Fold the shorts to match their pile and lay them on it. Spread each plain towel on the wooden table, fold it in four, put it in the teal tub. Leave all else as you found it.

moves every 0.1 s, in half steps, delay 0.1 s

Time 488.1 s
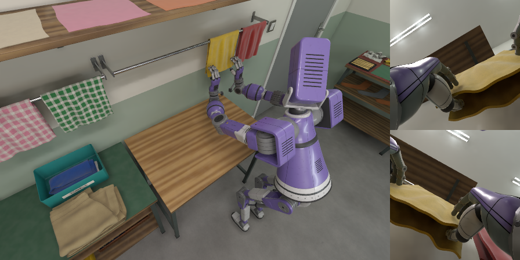C548 R569664554438442552533420450032t515523624i521570626m504571625r488571622e648699500 L535664528459440568469580552032t515477624i521429626m504429625r487429622e548696437

R499506502t500503500i500496500m500496500r500497500 L501504503500502500500t500496500i500505500m500505500r500505500
R499504502t500500501i500498501m500495500r500498500 L500504500
R500504500t500503500i500498500m500498500r500496500 L500504500t500497500i500505500m500505500r500505500
R500504500t502522493i499488496m500494498r500496500 L499504502t500497500i500504500m500504500
Rt504535484i499480492m500490496r500496500 L499504502t500497500i500505500m500505500r500505500
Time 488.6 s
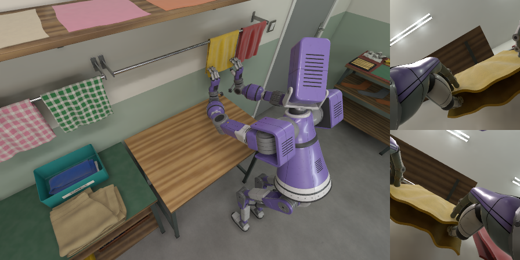C548 R569665555438442552533420450016t515533623i521563625m504565625r488563622e648699500 L535665529460440569470580552021t515471624i521436625m504436625r487436622e549696437

R499504502t504529485i499483493m500490496r500496500 L499504502t500497500m500504500
R499504502t503522488i499485494m501492497 L499504502t500497500i500505500m500505500r500505500
R499504502501500498500i499484494m501493498r500497500 L499504502t500496500
R500504500t503522488i500483494m501493498 L502504501i500505500m500505500r500505500
R500504500t503523488i501482493m500492497r500498500 L502504501t499496500i500506500m500505500r500505500
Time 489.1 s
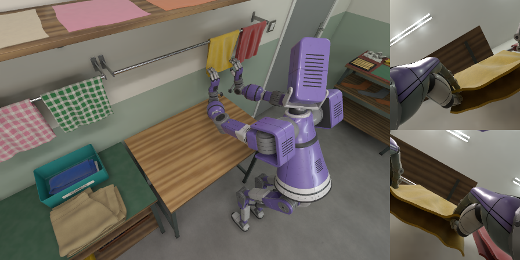C548 R569666555438442552532420449000t516545620i519558623m504559623r488558622e647698499 L534666529460440569470580552009t516466624i521443626m504442625r487443622e550695438

R499504502t504524487i500481493m500491497r500497500 L499504502t499496500i500506500m500505500r500505500
R499504502t503525486i499481492 Lt500496500i500506499m500505500r500505500
R500502500t503525486i499480491m501491496r500497500 Lt500495500i500507498m500505500r500505500
Rt503526486 Lt500494500m500506500r500505500
Ri496480491m501492497 Lt500495499i500505499m500503499
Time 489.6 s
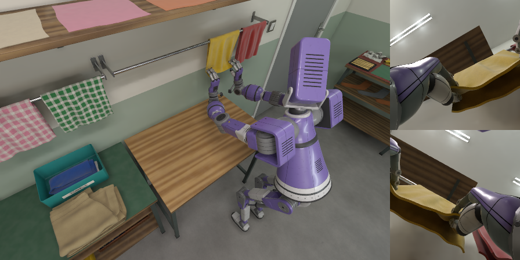C548 R568667555437442552532420449000t519546620i524557624m504555623r488554622e646698499 L534667529460440569470580552000t515464625i521448626m504449626r487451622e551695439

Rr500499500 Lt502480493i499512495m501507496
Rt501526485r500499500 L500502500t504466484i497521490m501511493
Ri492481492m500493497r500498500 Lt505457476i496524487m501513492
Lt505458477
Rt501526485 Lm502511494
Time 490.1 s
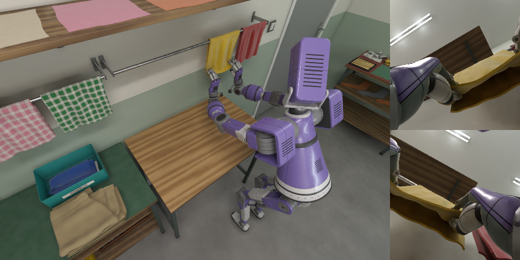C548 R569667555437442552532420449000t518547621i524556625m505553623r488552622e646699499 L534667529460440569470580552000t515460624i522451625m504452625r487453622e551695439

Rt503526485i496478490m500493497
Ri497478490r500499500 Lt505462478
Rt503527485
hold
Rt503527484i496477489m501492496r500499500
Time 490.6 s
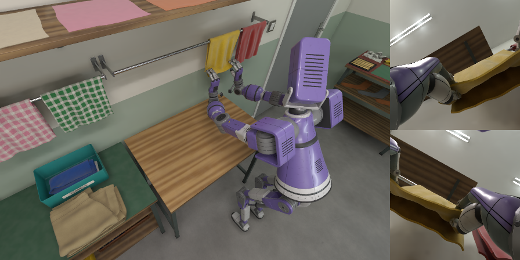C548 R569667555437442552532420449000t517547621i523557625m503553623r488551622e646699499 L534667529460440569470580552000t515460624i522451625m504452625r487453622e551695439

Rt503527484
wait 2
R505496496498500499500 L503496495498500499500
R510492487495498497500 L507492488495500497500
R517488478492496493500 L513488478491500495500
R523484472491494492500 L519484472488500493500
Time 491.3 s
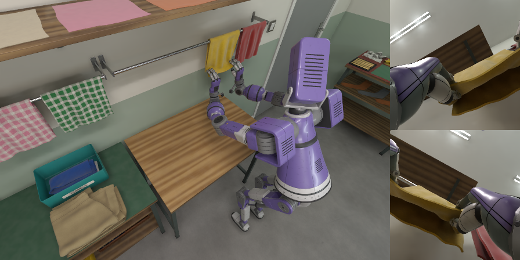C548 R570666553436444553531418452000t517547621i523557626m503553623r488550622e651700500 L535666528458442570471582550000t515460624i522451625m504452625r487453622e548697436

R527480465488494489500 L522480466486500492500
R527478462486492488500 L524478463484500491500
R525476466486492488500 L524474467484500491500
R523472469486494488500 L522470471484500491500e470502460
R521468473484494488500 L518466473484500491500
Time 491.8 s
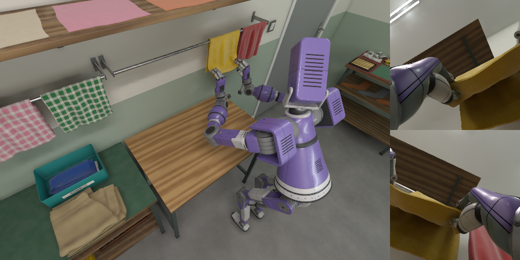C548 R576660544427459555524410464000t517547621i523557626m503553623r488550622e672702500 L541660519453457578478590537000t515459624i522450626m504452625r487453622e536702421

R517462478484496488500 L516464477483500490500
R515458479484496488500 L514460480483500490500
R514456480484496488500 L511454481483502490500
R513454485484496488500 L510452483483502490500t505463479
R513450485484496488500 L512450484483500490500
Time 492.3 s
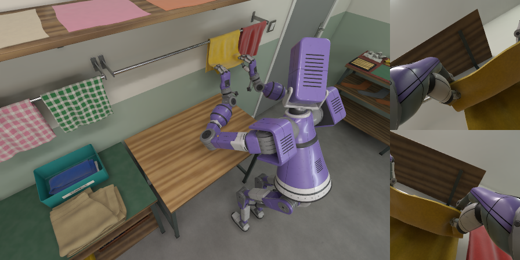C548 R581650539421477557514403480000t517547621i523557626m503553623r488550622e685700499 L545650513451476584488597521000t515459624i522450626m504452625r487453622e531701413

R513448485484496488500 L512448484483500490500e488480505
R512446484484496488500 L509446484483500490500e488472509
R511444485484496488500 L509444484483500490500e489468515
R511444485484496488500 L511446485483500490500e492464518
R510454487484498488500 L510454487483500490500e492464521
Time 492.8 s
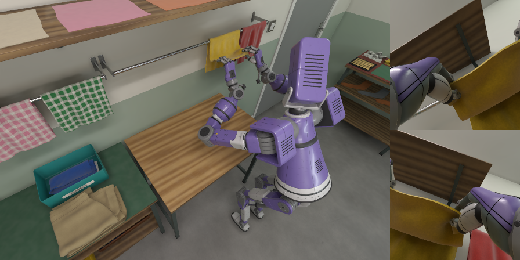C548 R583636534418495556503400496000t517547621i523557626m503553623r488550622e691693501 L547636509449495586497600505000t515459624i522450626m504452625r487453622e528695415

R510458490484498491500 L510458487484500491500e493464519
R508470491488498493500 L506468490488500493500
R506478494492498493500 L504476493491500495500
R502488497 L502488497
R501494498498500499500
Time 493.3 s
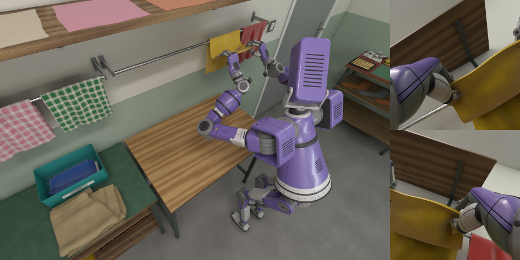C548 R585627532417507555495400506000t517547621i523557626m503553623r488550622e696678505 L549627507450508586504600493000t515459624i522450626m504452625r487453622e526687419

R500500500
hold
hold
hold
B494500500
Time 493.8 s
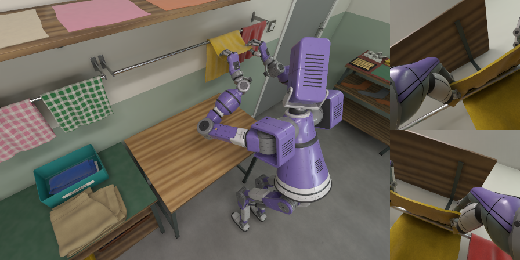C548 R586627531417508555495400507000t517547621i523557626m503553623r488550622e696677505 L549627507449508586504600493000t515459624i522449626m504452625r487453622e526687419

B484500500
B473500500
B462500500
B453500501
B446500501
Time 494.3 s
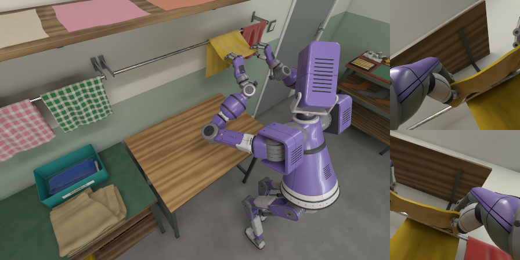C548 R593627521417508555495400507000t517547621i523557626m503553623r488550622e702677496 L557627496449508586504600493000t515459624i522449626m504452625r487453622e532687410

B441500500
B436500500
B436500501
B435500501
B438500501
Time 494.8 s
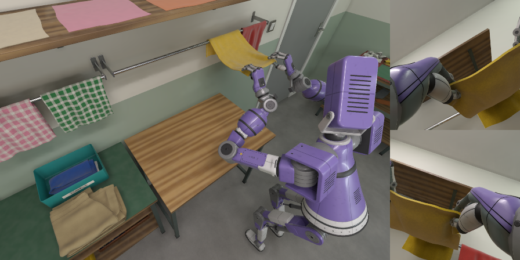C548 R612627492416507554495400506000t517547621i523557626m503553623r488550622e721677469 L576627467449508586504600493000t515459624i522449626m504452625r487453622e551687383

B442500500
B448500500
B455500500
B465500501
R497502505 B476500501
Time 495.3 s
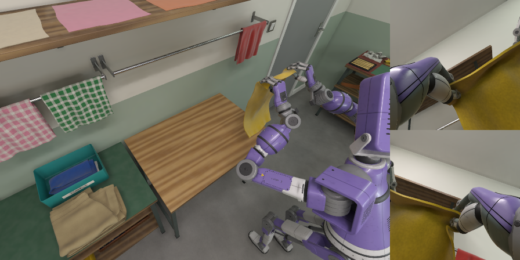C548 R629627467416507554496400506000t517547621i523557626m503553623r488550622e738677444 L593627442449508586504600493000t515459624i522449626m504452625r487453622e569687357

B486500500
hold
hold
hold
hold
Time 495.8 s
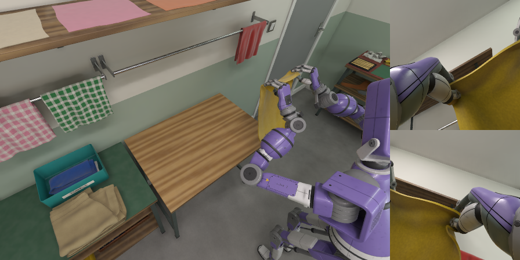C548 R631627464416508554495400507000t517547621i523557626m503553623r488550622e742677438 L595627439449508586504600493000t515459624i522449626m504452625r487453622e573687352

hold
hold
hold
hold
hold
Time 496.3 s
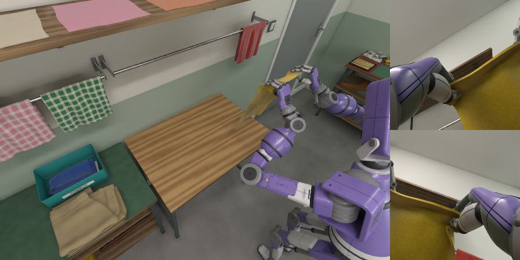C548 R631627464416508554495400507000t517547621i523557626m503553623r488550622e742677438 L595627439449508586504600493000t515459624i522449626m504452625r487453622e573687352

hold
hold
hold
hold
hold
